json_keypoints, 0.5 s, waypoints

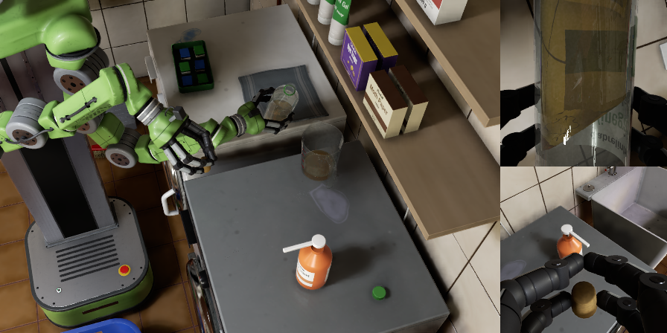R 494 415 416, 60 56 -58, 68 -73 0, 0, tips 18 -6 146, 18 7 146, -18 17 147, -18 -18 147. L 192 724 168, -29 94 -18, -91 -21 34, 66, tips 19 41 146, 18 -41 146, -18 -40 146, -18 39 146. Camera 1249 244 1449, -55 20 -81, 33 94 1
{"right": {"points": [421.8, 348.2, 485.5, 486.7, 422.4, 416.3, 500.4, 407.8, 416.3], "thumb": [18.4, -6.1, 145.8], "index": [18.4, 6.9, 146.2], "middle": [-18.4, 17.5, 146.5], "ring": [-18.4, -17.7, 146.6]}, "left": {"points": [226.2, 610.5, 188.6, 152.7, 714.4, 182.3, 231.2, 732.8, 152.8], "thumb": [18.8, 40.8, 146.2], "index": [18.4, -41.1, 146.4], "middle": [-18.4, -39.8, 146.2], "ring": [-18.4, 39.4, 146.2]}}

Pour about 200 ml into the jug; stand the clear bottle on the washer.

{"right": {"points": [421.6, 347.9, 485.7, 486.5, 422.1, 416.6, 500.1, 407.5, 416.6], "thumb": [18.4, -3.7, 144.8], "index": [18.4, 3.0, 144.5], "middle": [-18.4, 13.0, 144.4], "ring": [-18.4, -12.1, 144.6]}, "left": {"points": [233.9, 577.2, 174.7, 165.8, 679.6, 151.7, 233.8, 699.4, 148.0], "thumb": [18.6, 14.0, 140.3], "index": [18.4, -1.2, 135.4], "middle": [-18.4, -1.0, 135.2], "ring": [-18.4, 1.6, 135.2]}}
